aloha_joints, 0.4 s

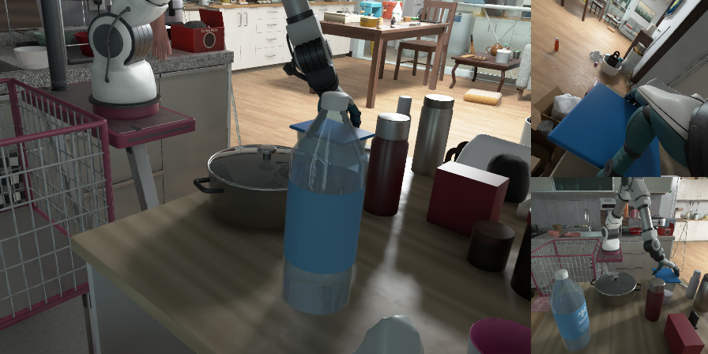R joints 60 35 1 122 88 30 -137, 624 -483 70, 0 2 -100, 100 -5 0, 96, tips 17 -28 114, 22 120 116, 4 119 118, -12 119 114. Camera -366 -1180 452, 67 62 -39, 69 -72 4
[1.047, 0.605, 0.025, 2.127, 1.537, 0.519, -2.395, 1.00, 0.017, -0.028, 0.114, 0.022, 0.120, 0.116, 0.004, 0.119, 0.118, -0.012, 0.119, 0.114]

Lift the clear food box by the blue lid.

[1.047, 0.590, 0.025, 2.133, 1.536, 0.527, -2.384, 1.00, 0.015, -0.020, 0.117, 0.021, 0.108, 0.122, 0.004, 0.114, 0.120, -0.012, 0.117, 0.115]
